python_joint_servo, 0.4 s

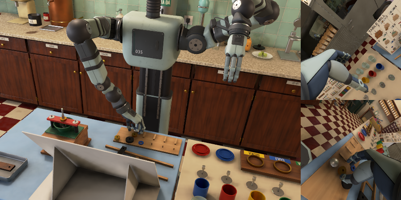R joints 107 0 21 119 -17 14 -88, 312 10 44, -1 -1 -100, 1 100 -1, 35, tips 13 15 105, 20 63 105, 5 63 105, -8 34 55. L joints 170 61 47 110 79 -17 -47, 438 344 445, 0 0 -100, -100 0 0, 81, tips 13 10 103, 18 -89 104, 3 -89 105, -11 -90 102. Torso joints 815. Base. Camera 1241 282 776, -84 -19 -51, -25 97 6
right.servo_j([1.868, 0.007, 0.367, 2.072, -0.294, 0.241, -1.531])
right.gripper.move(0.035)
right.move_thumb(0.013, 0.015, 0.105)
right.move_index(0.020, 0.063, 0.105)
right.move_middle(0.005, 0.063, 0.105)
right.move_ring(-0.008, 0.034, 0.055)
left.servo_j([2.964, 1.065, 0.820, 1.928, 1.385, -0.288, -0.813])
left.gripper.move(0.081)
left.move_thumb(0.013, 0.010, 0.103)
left.move_index(0.018, -0.089, 0.104)
left.move_middle(0.003, -0.089, 0.105)
left.move_ring(-0.011, -0.090, 0.102)
torso.move(0.815)
base.move(0.000, 0.000, 0.000)

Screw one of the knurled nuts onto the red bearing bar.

right.servo_j([1.804, 0.000, 0.350, 2.023, -0.308, 0.246, -1.557])
right.gripper.move(0.036)
right.move_middle(0.005, 0.064, 0.105)
right.move_ring(-0.008, 0.034, 0.056)
